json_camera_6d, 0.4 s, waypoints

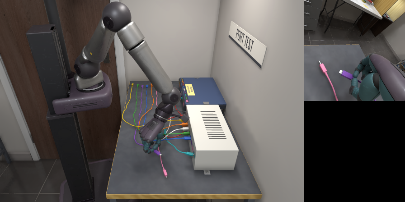R 3 204 905, 1 86 51, -75 35 -56, 0, tips 17 38 106, 19 52 107, 6 45 63, -10 42 56, -22 42 51. Base. Camera 710, -1 -85 -52
{"arm": {"position": [0.003, 0.204, 0.905], "rotation": [0.658, 0.379, -0.650, -0.753, 0.346, -0.561], "gripper": 0.000, "thumb": [0.017, 0.038, 0.106], "index": [0.019, 0.052, 0.107], "middle": [0.006, 0.045, 0.063], "ring": [-0.010, 0.042, 0.056], "little": [-0.022, 0.042, 0.051]}, "base": [0.000, 0.000, 0.000]}

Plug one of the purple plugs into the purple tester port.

{"arm": {"position": [0.055, 0.186, 0.931], "rotation": [0.949, 0.139, -0.283, -0.315, 0.490, -0.813], "gripper": 0.000, "thumb": [0.019, 0.050, 0.099], "index": [0.022, 0.041, 0.100], "middle": [0.006, 0.045, 0.063], "ring": [-0.011, 0.043, 0.056], "little": [-0.022, 0.042, 0.051]}, "base": [0.000, 0.000, 0.000]}
